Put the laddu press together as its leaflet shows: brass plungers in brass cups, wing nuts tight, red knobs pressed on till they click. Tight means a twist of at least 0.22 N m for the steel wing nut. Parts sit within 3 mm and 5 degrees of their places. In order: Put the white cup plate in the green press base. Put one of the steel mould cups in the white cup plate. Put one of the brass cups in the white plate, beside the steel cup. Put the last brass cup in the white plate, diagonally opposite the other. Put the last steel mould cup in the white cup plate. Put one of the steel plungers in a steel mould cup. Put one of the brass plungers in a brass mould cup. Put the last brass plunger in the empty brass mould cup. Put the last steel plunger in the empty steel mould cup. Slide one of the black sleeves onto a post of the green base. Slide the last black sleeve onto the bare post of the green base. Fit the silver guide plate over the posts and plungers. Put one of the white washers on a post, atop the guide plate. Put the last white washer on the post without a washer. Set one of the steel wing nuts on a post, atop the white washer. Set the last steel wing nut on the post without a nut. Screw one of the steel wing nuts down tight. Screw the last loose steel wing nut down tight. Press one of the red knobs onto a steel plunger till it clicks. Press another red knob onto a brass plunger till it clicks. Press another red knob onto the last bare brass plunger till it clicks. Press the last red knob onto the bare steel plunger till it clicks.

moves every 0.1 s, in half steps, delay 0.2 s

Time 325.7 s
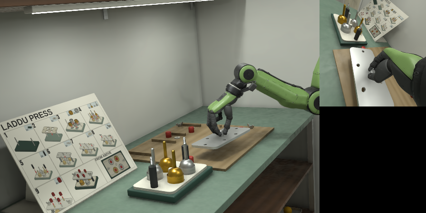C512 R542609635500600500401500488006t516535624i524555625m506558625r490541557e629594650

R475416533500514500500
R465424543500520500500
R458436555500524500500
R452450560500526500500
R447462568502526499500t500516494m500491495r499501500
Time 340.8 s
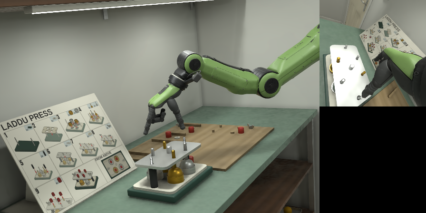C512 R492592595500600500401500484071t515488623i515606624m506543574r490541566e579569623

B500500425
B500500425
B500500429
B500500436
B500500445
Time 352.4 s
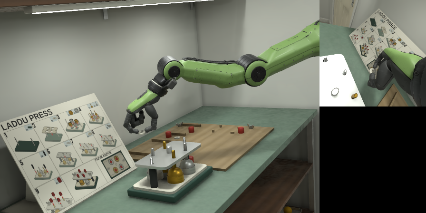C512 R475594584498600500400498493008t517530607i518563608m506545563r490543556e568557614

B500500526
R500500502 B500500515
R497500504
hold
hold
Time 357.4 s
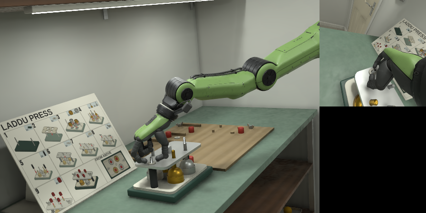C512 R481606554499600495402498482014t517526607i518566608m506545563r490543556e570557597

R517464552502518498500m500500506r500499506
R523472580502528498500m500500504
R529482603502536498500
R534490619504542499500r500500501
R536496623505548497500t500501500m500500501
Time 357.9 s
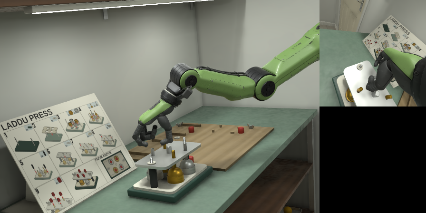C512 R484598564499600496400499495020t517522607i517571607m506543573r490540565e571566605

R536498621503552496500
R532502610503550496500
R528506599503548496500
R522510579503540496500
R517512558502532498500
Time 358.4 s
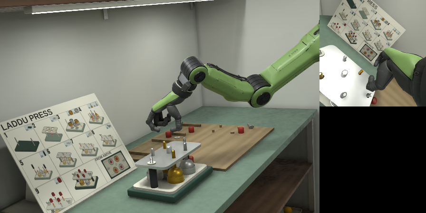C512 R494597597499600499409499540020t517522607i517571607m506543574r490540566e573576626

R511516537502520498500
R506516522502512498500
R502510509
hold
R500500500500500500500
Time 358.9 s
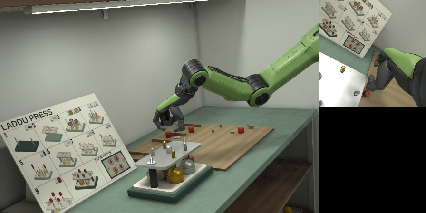C512 R497600608500600500419500559019t517522607i517571607m506543574r490540566e574577635

hold
B500500499
B500500490
B500500472
R502500502 B500500454
R501500506 B500500442
R500500504 B500500438
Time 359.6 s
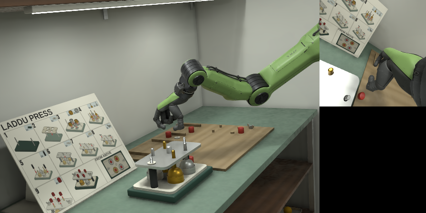C512 R497600614500600500421500562019t517522607i517571607m506543574r490540566e575577639

B500500443
R500500498500500500500 B500500455
B500500473
R500498496
R500498494
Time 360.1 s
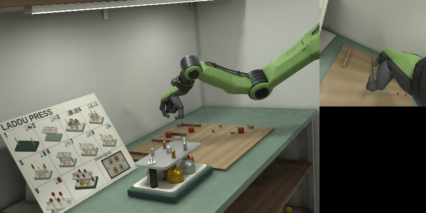C512 R501601655500600500436500577019t517523607i517571607m506543574r490540566e582577661

hold
R502500500500500500500
hold
hold
hold
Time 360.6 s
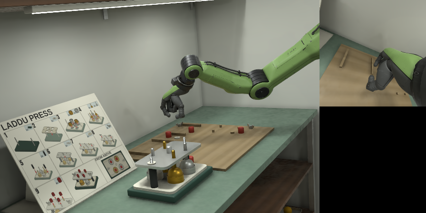C512 R501601656500600500437500577019t517523607i517571607m506543574r490540566e582577662

R500490500
R502480504500502500500
R503470522500512500500
R505470546500524500500
R505480574500538500500
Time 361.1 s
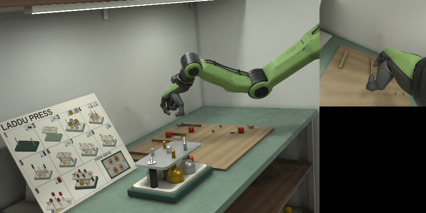C512 R501598656500600500438500578019t517523607i517571607m506543574r490540566e582577662

R506494596500548500500
R507508610500554500500
R509524612500554500500
R508550594500544500500
R506572568502530500500
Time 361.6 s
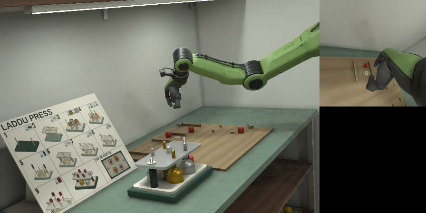C512 R503596679500600500473500596019t517523607i517571607m506543574r490540566e580570669

R504580538502514500500
R503574516
R502554504
R502534500500498502500
R500516498
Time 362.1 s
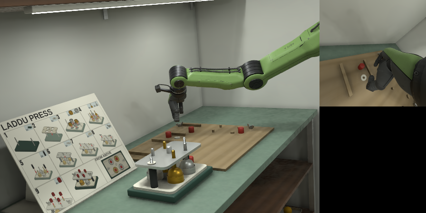C512 R504614692501600500491500600019t517523607i517571607m506543574r490540566e580570670

hold
hold
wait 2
R502504500
R502510500
R500520500502496500500
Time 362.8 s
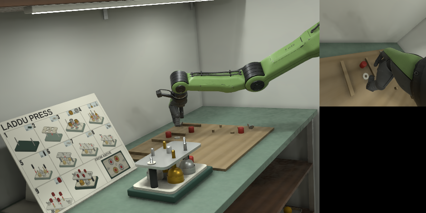C512 R504617691500600500490500600019t517523607i517571607m506543574r490540566e581571670

R500528498502490500500
R500538498504486500500
R500544498502486502500
R500542498502488502500
R500536500500490500500
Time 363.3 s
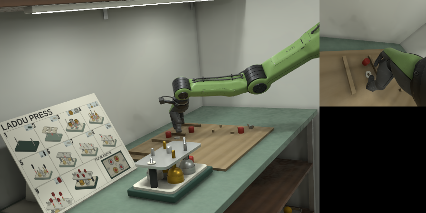C512 R504624692500600502483498598019t517523607i517571607m506543574r490540566e583574670

R500524500500494500500
R500516500500496500500
R502514500
Ri500501501
hold
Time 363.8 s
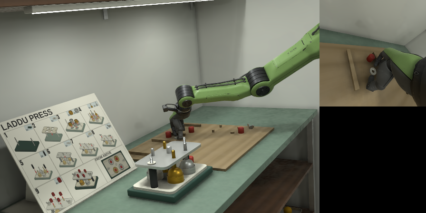C512 R504630691499600502476498597019t517523607i517570607m506543574r490540566e585577670

Ri499502501
R500504502i499503501
R498494502t500499500
R498480502500504500500i499503501
R498458502500508500500
R500440500500512500500
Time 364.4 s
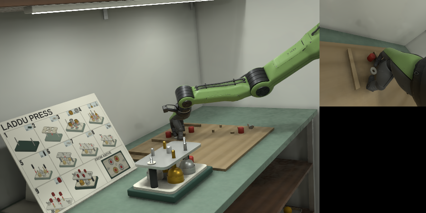C512 R504630691500600502476498597020t517522606i517571608m506543574r490540566e585577670

R500432498498514500500i500499500
R500436498498514500500i500499499
R500458502498512498500
R500484502496510498500t500501500
R502506500
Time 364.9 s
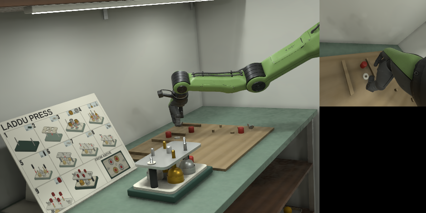C512 R503615691499600501487499599021t517522606i517572608m506543574r490540566e582572671

R502516500500500500500
R500512500
hold
hold
hold
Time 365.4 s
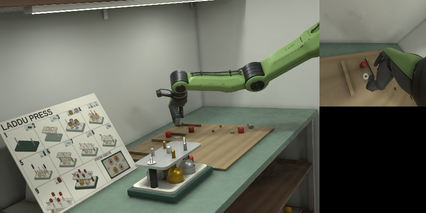C512 R504617691500600500489500599020t517522606i517572607m506543574r490540566e581571670

hold
Rt500508500i501492500
Rt500511500i501488500
Rt500510500i501488500
Rt501506500i501495500
Rt500504500i500496500
Rt500499500i500499500
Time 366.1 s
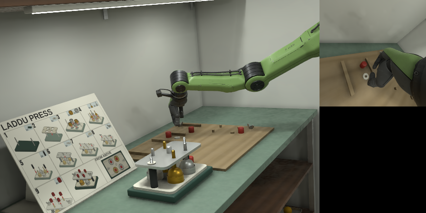C512 R503617691500600500489500599003t517533607i518560608m506543574r490540566e581571670

Rt500496499i501495499m500500499r500500499
Rt500498500i500499500m499500500r500500501
Rt500501500i500499500r500500501
Rt500504499i500498499m500500499r500500499
Rt500501500i499500500m500500501r501500500
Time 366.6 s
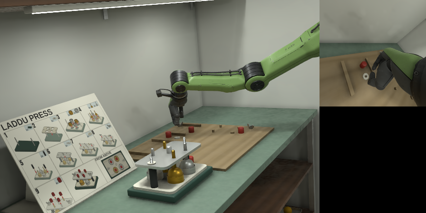C512 R504617691500600500489500599002t517533606i519556608m506543574r490540566e581571670

Rt500502499i500498499m500500499r500500499
R500502500t500502501i500501501m500500501r500500501
R500506500500502500500
R502516502
R500524506500500500500i500501500
R501534510500498500500
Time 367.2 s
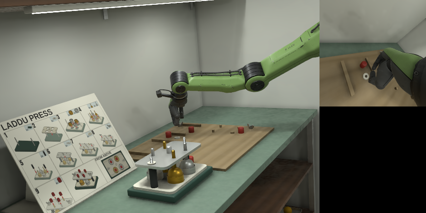C512 R504617691500600500490500599000t517537607i519556608m506543574r490540566e581571670

R499542510500496500500
R501544508500492500500
R500538504500492500500
R500530500500492500500
R500520500
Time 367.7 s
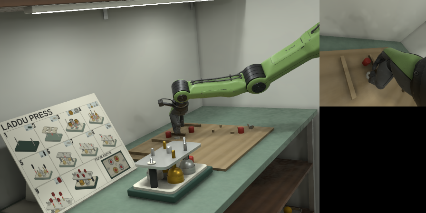C512 R504627694500600500486500599000t517537607i519557608m506543574r490540566e582573669

R500512500
R500508502500498500500t500499500
Ri499501501
R500506502500500500500
hold
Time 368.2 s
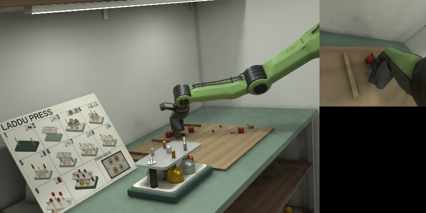C512 R503630693500600500482500598000t517538606i519556607m506543574r490540566e583574668

Rt500498501
hold
R502502500t500498502i499502501
R504500498500504500500
R510502497500510500500t500498502
R518502497500516500500
R518504499500516498500
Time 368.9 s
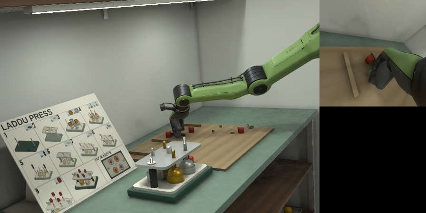C512 R503630693499600500483500599000t518537606i518557608m506543574r490540566e583575669

R514504501500512498500
R510506503i499503501
hold
R506498506498506498500i499504501
R504490504498508498500
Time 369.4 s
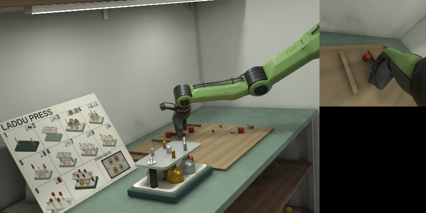C512 R506630692499600500491500600000t518536607i519555607m506543574r490540566e583575669

R502490504t500501500i499505502
R500494504t500501499
hold
Ri500499500
Ri500498500
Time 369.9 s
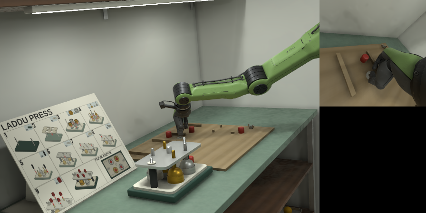C512 R507628693500600500495500600000t518536607i518560609m506543574r490540566e583575669

Ri500497499
R500500498
Ri500499499
hold
hold
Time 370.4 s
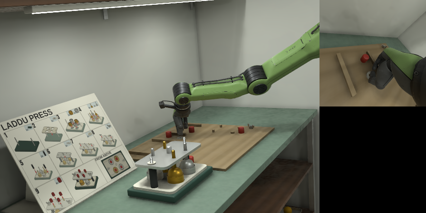C512 R507628693500600500495500600000t518536606i518558608m506543574r490540566e583574669

hold
R500492498500502500500t500491501i499508500
R500482496500504500500t499487501i498514500
R500464496500506500500t499488501
R499452492
R493450478500492500500t500497499
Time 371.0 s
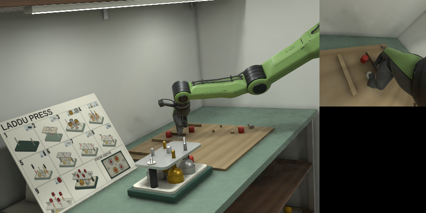C512 R506626692500600499497501600014t517527607i517568608m506543574r490540566e582574669

R490460463500480500500
R485474451500470500500
R485488447500466500500
R485496453500468500500
R488498461500474500500
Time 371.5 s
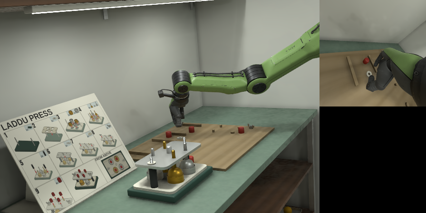C512 R504616684500600500482500598020t517522606i517572608m506543574r490540566e582573669

R490498473500482500500
R493500482500488500500
hold
hold
hold
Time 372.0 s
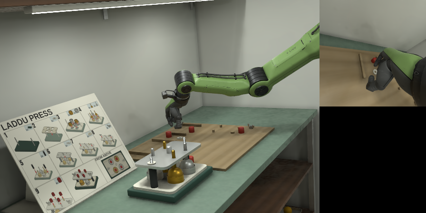C512 R501615676500600500465500594020t517522606i517572608m506543574r490540566e583576667

B500500495
B500500483
B500500470
R500500504 B500500467
B500500479
R499500496
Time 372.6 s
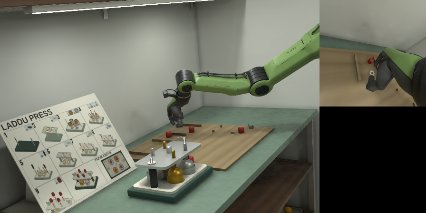C512 R504615684500600500469500595020t517522606i517572608m506543574r490540566e586576672

hold
hold
R502498502
hold
hold
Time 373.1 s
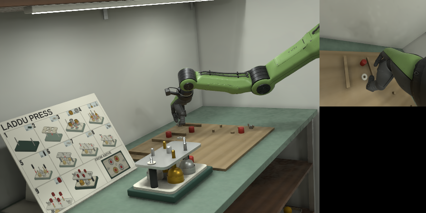C512 R507616690500600500472500596020t517522606i517572608m506543574r490540566e588576675

hold
R500494498
R502488500500502500500
R500494500
R500504500500498500500
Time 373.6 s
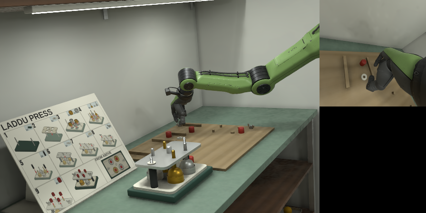C512 R507615691500600500472500596020t517522606i517572608m506543574r490540566e588576675

R500512498
R500514498
hold
R500504500
hold
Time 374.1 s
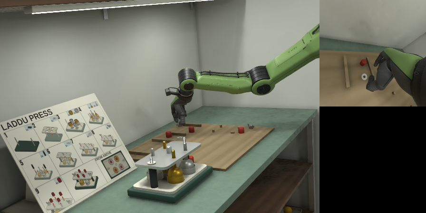C512 R507616691500600500472500596020t517522606i517572608m506543574r490540566e588576675

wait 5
R502500502
hold
R500498500
hold
R500500500
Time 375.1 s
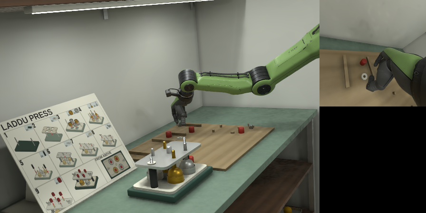C512 R507617691500600500472500596020t517522606i517572608m506543574r490540566e588577675

R500506500
R500512500500498500500
R500520498502494500500
R499526496502490502500
R499536494502486502500
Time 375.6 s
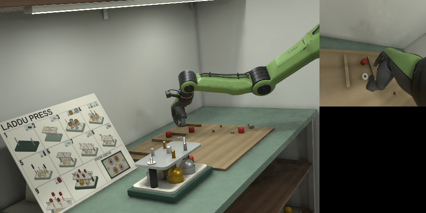C512 R507618691500600500471500596020t517522606i517572608m506543574r490540566e588577675

R499544496502484502500
R500544498502486500500
R500538498500490500500
R500528498500494500500
R500516498500496500500
